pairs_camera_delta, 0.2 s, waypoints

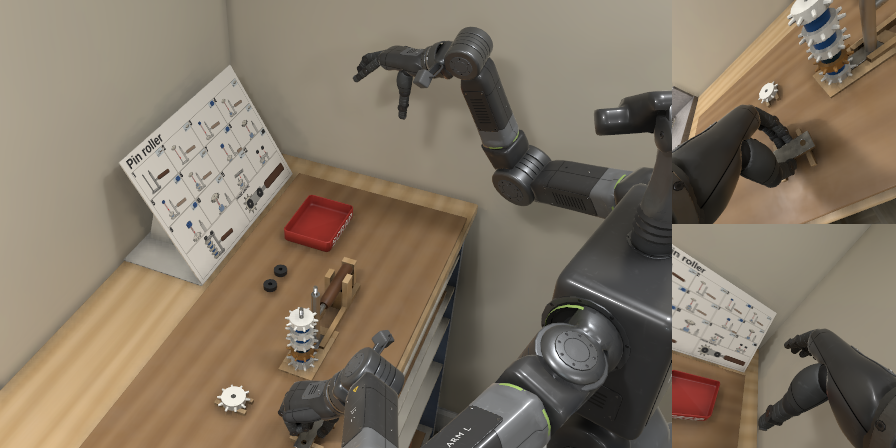R 88 -255 1508, -31 55 78, -72 -67 19, 96, tips 15 -12 123, 21 106 124, 4 106 125, -13 107 122, -28 104 102. L -41 337 1270, -1 77 64, 92 26 -29, 21, tips 15 -29 124, 23 -65 125, 7 -65 124, -10 -42 56, -22 -42 51. Base. Camera 1100, 1 -77 -64

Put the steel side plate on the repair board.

R: position x=+0 y=+0 z=+0 thumb thumb_x=+0 thumb_y=+0 thumb_z=+0 index index_x=+0 index_y=+0 index_z=+0 ring ring_x=+0 ring_y=+0 ring_z=+0 | L: position x=+0 y=+0 z=+0 rotation rx=+0.0 ry=+0.0 rz=+0.0 grip=-15 thumb thumb_x=+1 thumb_y=-6 thumb_z=-1 index index_x=+0 index_y=+4 index_z=-1 middle middle_x=+0 middle_y=+3 middle_z=-1 ring ring_x=+0 ring_y=+0 ring_z=+0 little little_x=+0 little_y=+0 little_z=+0 | base forward=+0 left=+0 turn_left=+0.0
